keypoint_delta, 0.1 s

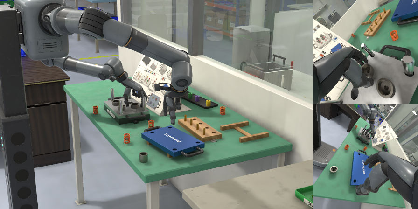R 50 634 1674, -1 100 0, -17 0 99, 75, tips 17 1 124, 28 92 125, 6 92 124, -13 40 66. L -114 763 2191, 1 100 0, -100 1 4, 55, tips 17 -11 123, 27 -82 125, 6 -83 125, -13 -41 60. Base. Camera 828, 0 33 94, 100 1 0

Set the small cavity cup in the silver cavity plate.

R500500500500500495499500504t500500500i500500500m500500500r500500499 L500500500495500500506500500t500502500i500496500m500497500r500501505 B500500500
